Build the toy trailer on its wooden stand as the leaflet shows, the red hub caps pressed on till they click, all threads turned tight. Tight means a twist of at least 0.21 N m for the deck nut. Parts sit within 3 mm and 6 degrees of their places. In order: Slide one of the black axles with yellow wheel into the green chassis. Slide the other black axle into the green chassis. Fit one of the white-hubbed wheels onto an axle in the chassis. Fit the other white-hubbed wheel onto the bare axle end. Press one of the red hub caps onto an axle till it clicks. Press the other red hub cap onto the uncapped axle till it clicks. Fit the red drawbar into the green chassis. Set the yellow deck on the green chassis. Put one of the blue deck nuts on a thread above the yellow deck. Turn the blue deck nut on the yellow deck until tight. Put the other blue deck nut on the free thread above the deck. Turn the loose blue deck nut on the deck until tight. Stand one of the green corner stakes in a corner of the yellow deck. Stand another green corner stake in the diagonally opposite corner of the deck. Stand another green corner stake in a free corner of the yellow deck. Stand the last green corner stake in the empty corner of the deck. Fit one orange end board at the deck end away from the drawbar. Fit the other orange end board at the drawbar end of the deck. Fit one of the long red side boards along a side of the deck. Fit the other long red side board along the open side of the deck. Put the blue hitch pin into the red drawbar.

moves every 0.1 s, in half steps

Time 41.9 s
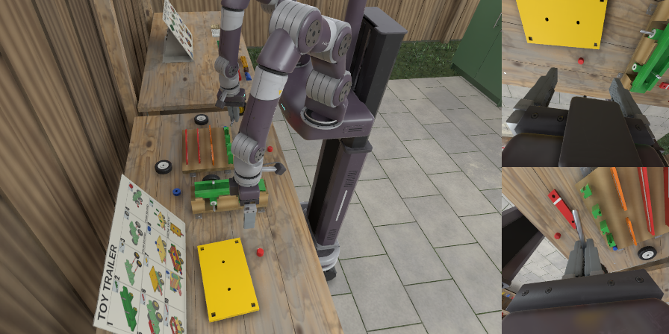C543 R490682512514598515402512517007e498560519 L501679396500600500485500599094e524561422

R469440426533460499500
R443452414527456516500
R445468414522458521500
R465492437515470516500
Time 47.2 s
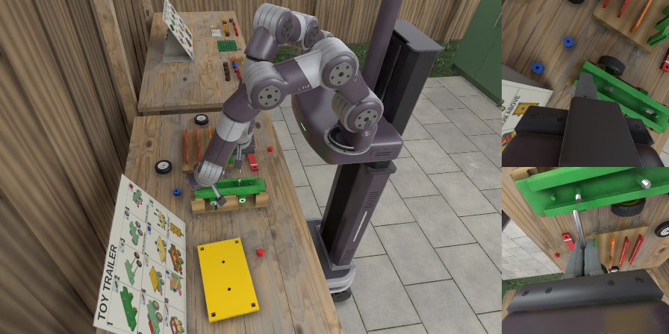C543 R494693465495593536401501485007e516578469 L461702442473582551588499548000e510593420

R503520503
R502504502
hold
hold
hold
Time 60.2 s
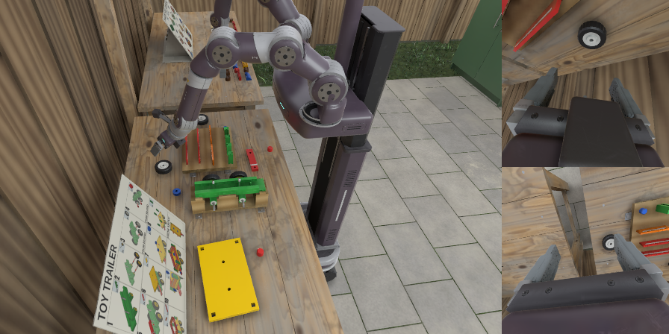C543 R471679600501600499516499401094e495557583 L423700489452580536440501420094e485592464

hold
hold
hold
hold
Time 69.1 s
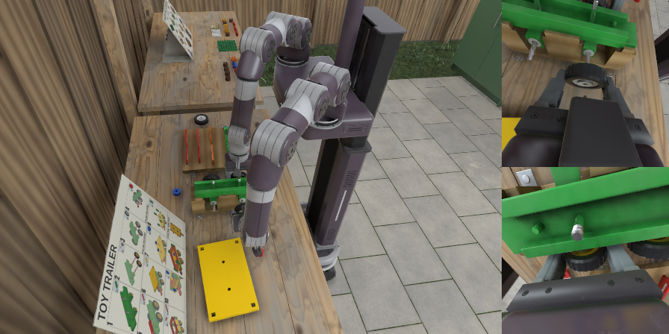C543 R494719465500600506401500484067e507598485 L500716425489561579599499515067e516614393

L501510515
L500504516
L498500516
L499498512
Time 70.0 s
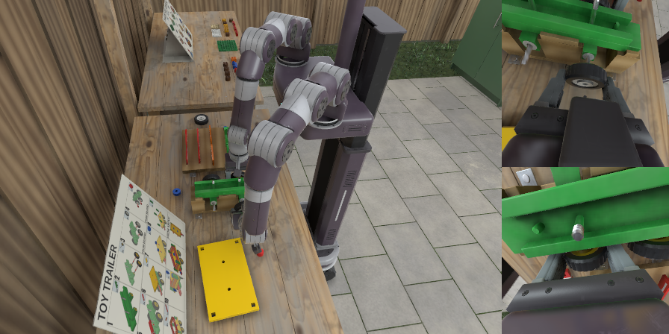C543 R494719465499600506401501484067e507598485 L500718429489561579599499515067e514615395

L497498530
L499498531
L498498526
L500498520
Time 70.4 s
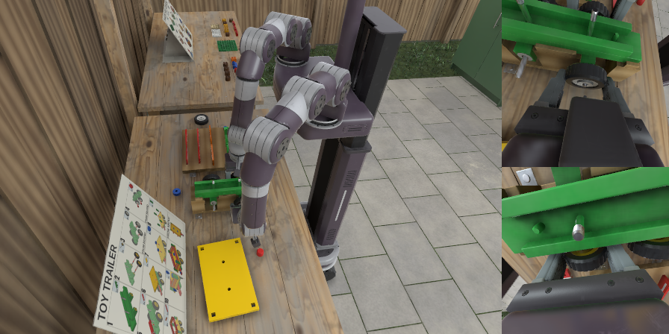C543 R494719465500600506401501484067e507598485 L499718435489561578599499515067e511614397

L499498512
hold
hold
R502498502500500500515 L502498502500500500515
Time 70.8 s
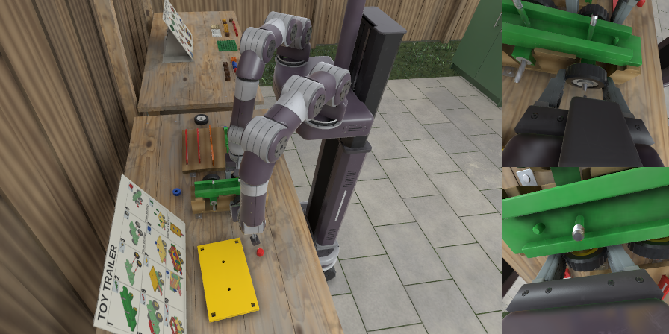C543 R494719465500600506401501484067e507598485 L499718436489561578599499515067e511614397

hold
hold
hold
R502494500 L502496498
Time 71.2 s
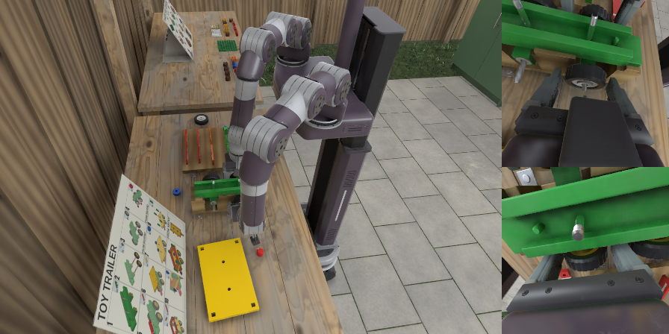C543 R494719465500600506401501484082e507598485 L499718436489561579599498515082e511614397

R500474500 L504482480
R500450498500500502512 L506464462500500500512
R502434500500498500500 L508444457
R500428508500492500500 L506426464
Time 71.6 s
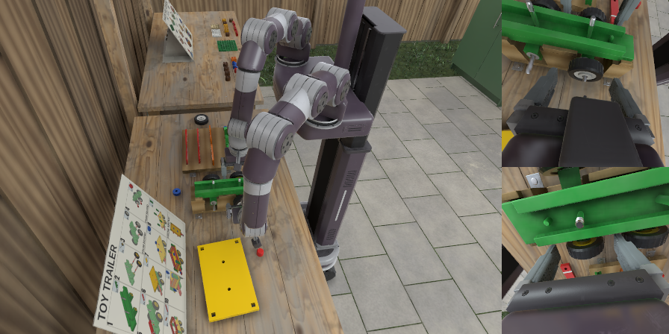C543 R494711464499600506401500484094e508590487 L500712429489561578599499516094e514608395

R483428537500478498500 L499402485
R468432571498464498500 L492386510500502502500
R458442597498458498500 L479390549496512516500
R457450611500456498500 L469408583495524534500
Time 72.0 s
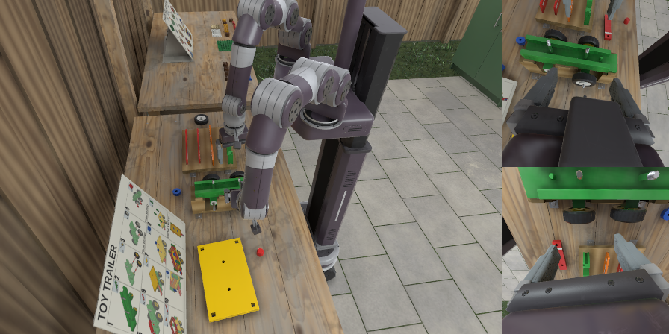C543 R488697476499600504407501463094e504575497 L498691430488562578599503513094e514588400

R460456616500458498500 L464436607491536547500
R463462619500460498500 L461460618489542557500
R465466621500460498500 L460478624488546563500
R466468624502460498500 L459490626486546564500
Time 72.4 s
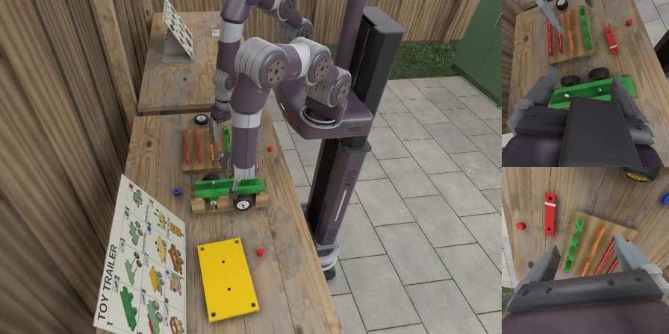C543 R480689500500600503422502437094e497565513 L489682453486563576590539484094e506576416

R470468624502460498500 L459502628486546564500
R473470627500462500500 L459510626484548564500
R475472628500462500500e490482555 L459516626484548564500e441512606
R477472628502462500500 L461520627482548564500
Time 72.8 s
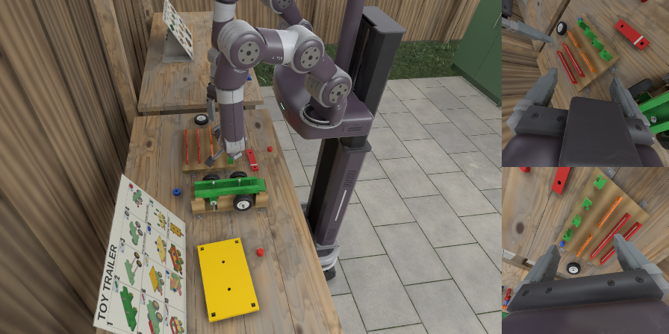C543 R475683525500600502443502418094e492558531 L480683479483565574554569452094e494576437

R479474629500462498500 L462526625482548562500
R483476629500464498500 L462530623482546562500
R488478628500464498500 L462534623482546562500
R490478629502464500500 L465536621481548559500
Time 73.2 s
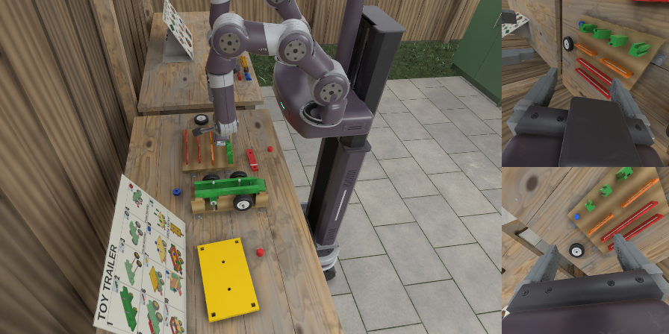C543 R471678551501600501466501406094e491553551 L472690504480567572502573432094e489582462

R491482631502462500500 L465538619479548559500
R495484632502462500500 L463540619479546559500
R499488631502464498500 L462544616479546557500
R502494628502464498500 L464548615479546555500
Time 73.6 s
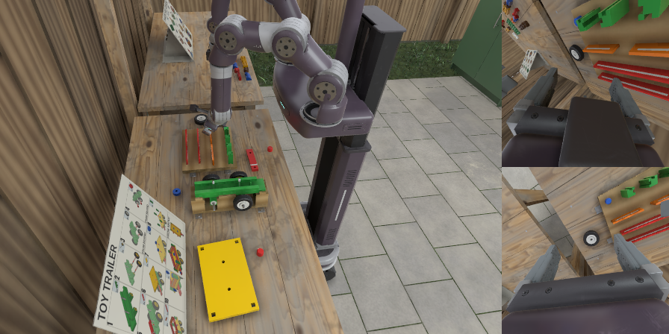C543 R470675574500600500489500401094e494552570 L465697526477568569457557430094e490591484

R504502620502464498500 L464550615480546553500e512562585
R507512604502468500500e504514538 L464552613478546552500e511568580
R509518572502478500500e499524549 L465556609478544550500
R506520538e491520533 L467556601482538545500
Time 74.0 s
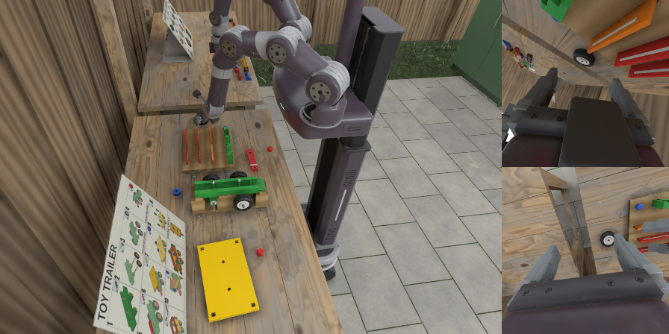C543 R470676597500600500513500401094e496556582 L456708550474570567420523445094e492605500

R503514515502496500500e490512516 L473550582486528534500
Re495506505 L481542559491516521500
L487528538495508511500
L495520521
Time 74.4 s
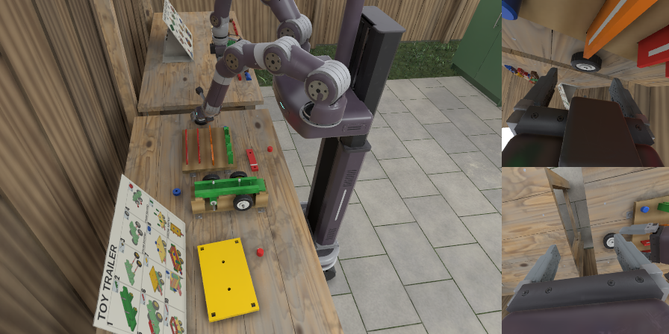C543 R471679600500600500516500401094e495558584 L450719566472570566408501460094e495618507

L500510510
hold
hold
hold
hold
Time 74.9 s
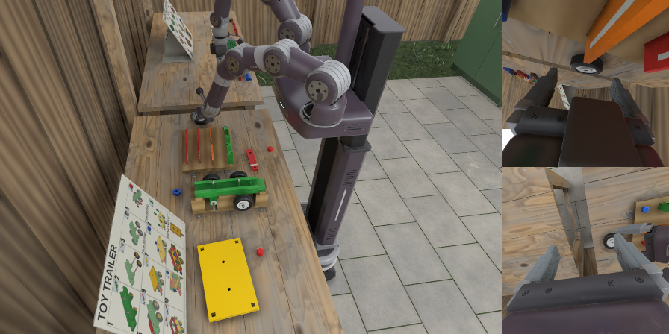C543 R471679600500600500516500401094e495558584 L450721567472570566408500460094e495620507

hold
R503498497 L503498495
R503498495
hold
hold
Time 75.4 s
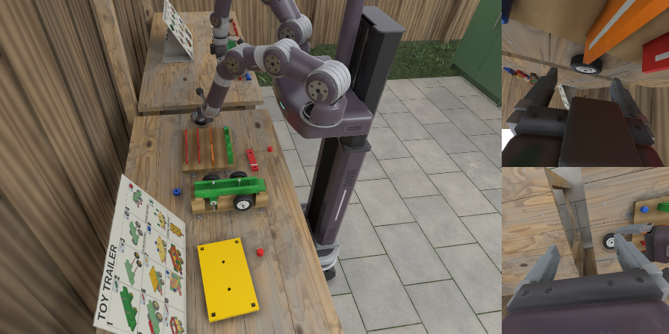C543 R471679600500600500516500401094e495558584 L450720567472570566408500460094e495620507

hold
L495514513
L488528526
L487532532
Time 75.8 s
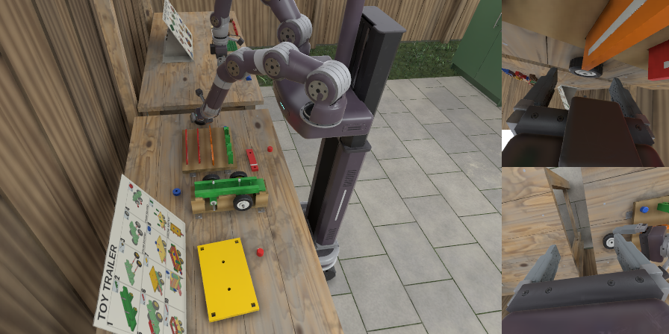C543 R471679600500600500516500401094e495558584 L449724570472570565408500460094e495625508

L490526528
L493522523
L495516515
L496508507
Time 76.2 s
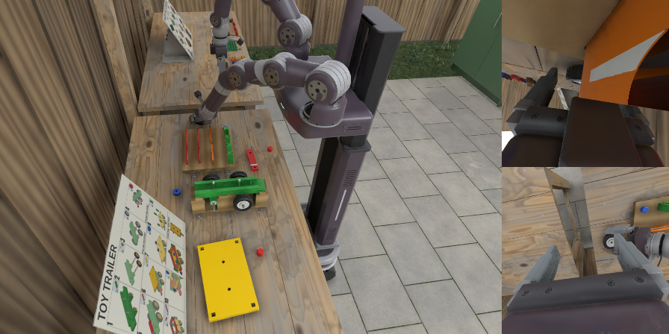C543 R471679600500600500516500401094e495558584 L446729575472570565408500460094e497634509

L500500502
hold
hold
hold
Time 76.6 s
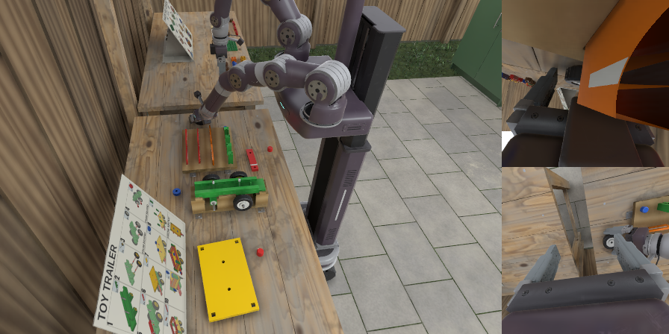C543 R471679600500600500516500401094e495558584 L446729575472570565408500460094e497635509

L502498498500500500460
L502498498500500500460
L502498498502500500460
L502498498502500500460
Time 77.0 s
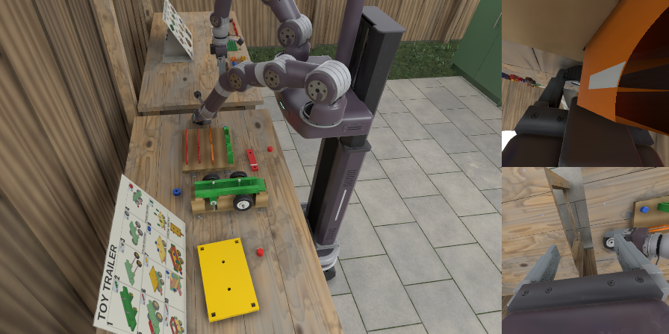C543 R471679600500600500516500401094e495558584 L446729575472570566408501460067e497636509

L503498497500500500490
L503498497500500500490
L502498498500500500490
hold
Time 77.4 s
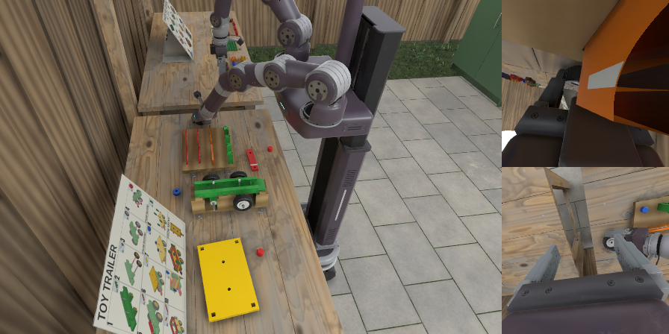C543 R471679600500600500516500401094e495558584 L446729575472570566408501460067e497636509

hold
hold
hold
L503472495
L505446487503496497500
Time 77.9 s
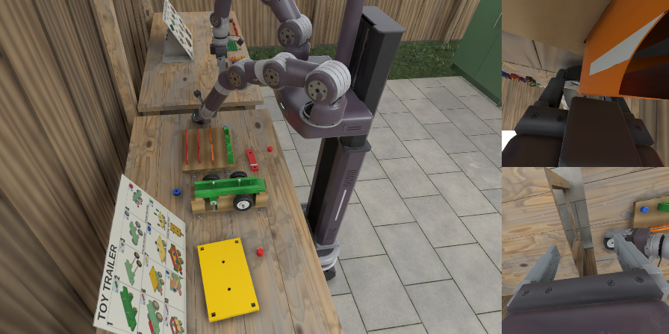C543 R471679600500600500516500401094e495558584 L446726575472570566408501460067e497634509

L510424457508484483500
L519420424514470466500
L523424397516460454500
R501494494500502500488 L524434382518454449500
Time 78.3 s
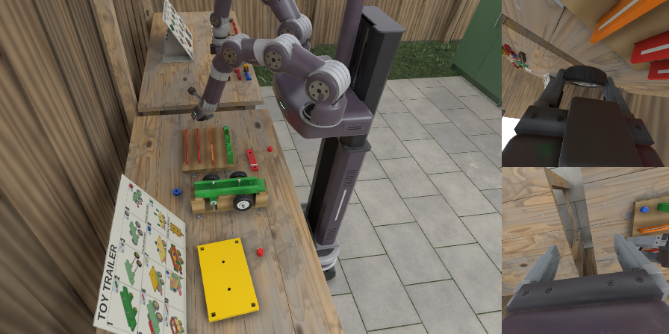C543 R471679599500600500516500401094e495558584 L449711558473570566424526441067e492611504

R502480474500514500500 L526444377518454447500
R502468447502528500500 L528450377518454447500
R502474410502540500500 L527456373518452447500
R502486382500544500500 L527458371518452449500
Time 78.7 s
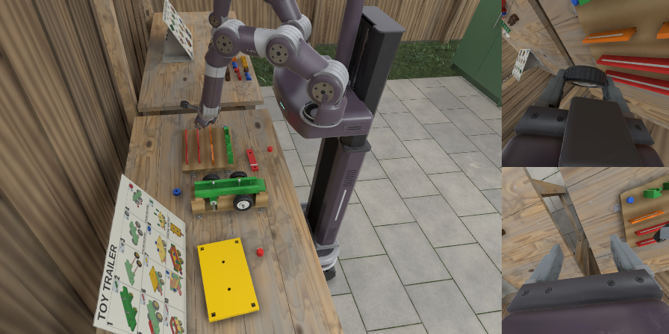C543 R471674586500600501494501400082e496553576 L454701533477571567463557426067e488595489

R503496367500546500500 L527462371518452449500
R504504366500544500500 L527466371516454446500
R502510365500542502500 L527468371516454446500
R502514363500540502500 L527470371514452448500
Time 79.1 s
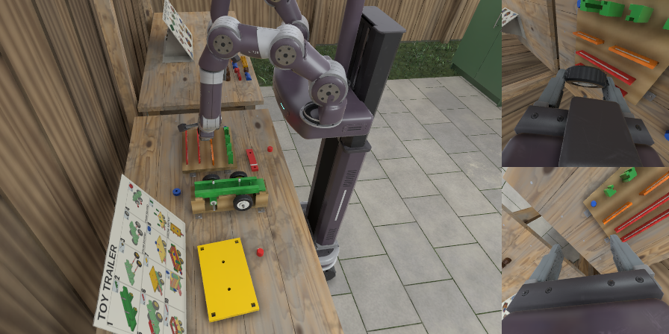C543 R470676559500600503463503407082e493552559 L460694506480571568512570430067e485586469

R504516364500540502500 L527472369514452448500
R504518364498540502500 L527474369514452448500
R502520363498540502500 L528476367514452446500
R502522363498538502500 L527478369512452445500
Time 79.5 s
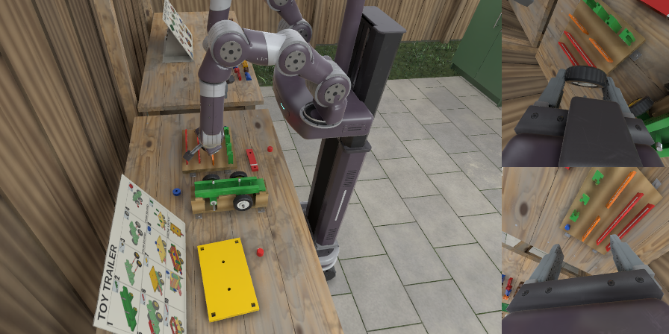C543 R470679532500600504439504421082e492555539 L465689479483571568559563449067e488580446

R502522365498538502500 L525482368510452447500
R503524367498538502500 L528484367510452447500
R503526367498538502500 L528488367510452447500
R503528367498538502500 L528492367510452445500
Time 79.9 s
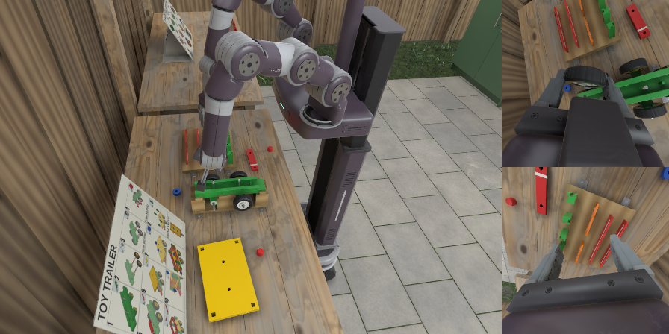C543 R470685504500600505419503441082e493563520 L470686452486571569591537480067e496579426

R501530369500538502500 L527500369510452445500
R501534369500538502500 L526510373508454446500
R500538371497538503500 L523524388506462456500
R501540375497538503500 L520532410503472468500
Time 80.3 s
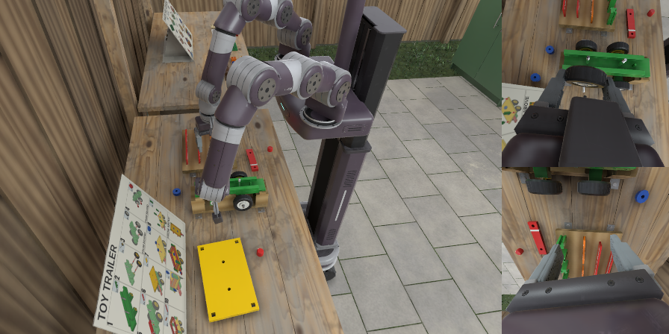C543 R470692477499600506406502465082e495575504 L475690427490571570599504510067e503585410

R501546387497536503500 L512532445500484482500
R501550404498532502500 L507526477
R501544439498522502500 L503514495
R501534469
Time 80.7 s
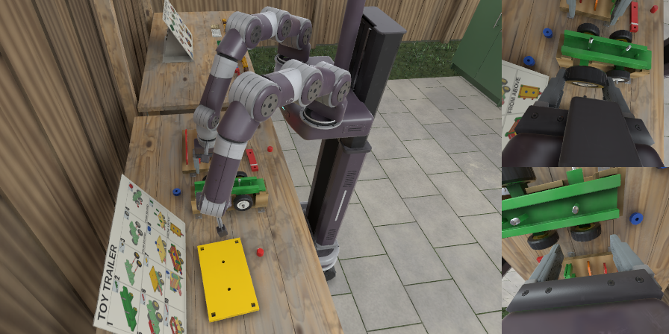C543 R470701461500600507401501484082e497590493 L476695422491572569599499515067e504591406

R500518490
hold
hold
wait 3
R501498504 L501498504
